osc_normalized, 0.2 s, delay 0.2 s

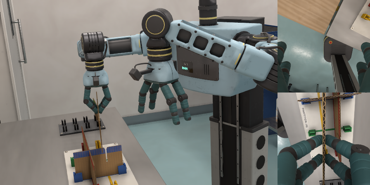R 443 -145 218, 2 -2 -100, 86 -50 2, 0, tips 19 -6 130, 19 6 130, -19 6 131, -19 -7 130. L 475 223 294, 0 0 -100, 0 -100 0, 112, tips 19 66 131, 19 -66 131, -19 -66 131, -19 66 131. Base. Camera 1075 920 607, -58 -77 -27, -78 62 -7

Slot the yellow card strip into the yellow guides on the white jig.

[0.000, 0.000, 0.000, 0.000, 0.000, 0.000, 1.00, 0.000, 0.000, 0.000, 0.000, 0.000, 0.000, 0.000, 0.000, 0.000, 0.000, 0.000, 0.000, -0.002, -0.002, 0.001, 0.000, 0.000, 0.000, -1.00, 0.000, 0.000, 0.000, 0.000, 0.000, 0.000, 0.000, 0.000, 0.000, 0.000, 0.000, 0.000, 0.000, 0.000, 0.000]
